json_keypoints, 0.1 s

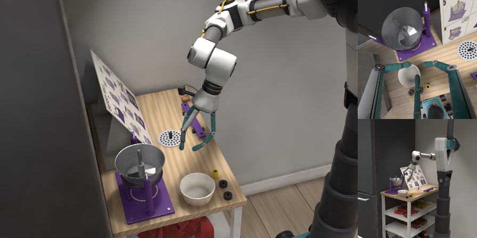R 532 -162 166, 42 4 -91, -75 -55 -37, 39, tips 0 -26 199, 22 13 200, -22 13 199. Base. Camera 857 849 1109, -23 -75 -62, -95 32 -4
{"arm": {"points": [481.9, -166.7, 274.8, 554.0, -145.6, 176.7, 509.7, -177.9, 154.9], "thumb": [0.0, -26.2, 199.4], "index": [22.0, 13.0, 199.8], "middle": [-22.3, 13.2, 199.3]}, "base": [0.0, 0.0, 0.000]}

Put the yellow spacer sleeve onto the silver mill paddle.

{"arm": {"points": [438.4, -172.4, 236.4, 489.4, -136.3, 129.7, 455.5, -182.4, 114.3], "thumb": [0.0, -25.9, 199.4], "index": [22.3, 13.2, 199.9], "middle": [-22.3, 13.1, 199.3]}, "base": [-0.1, -0.1, 0.000]}
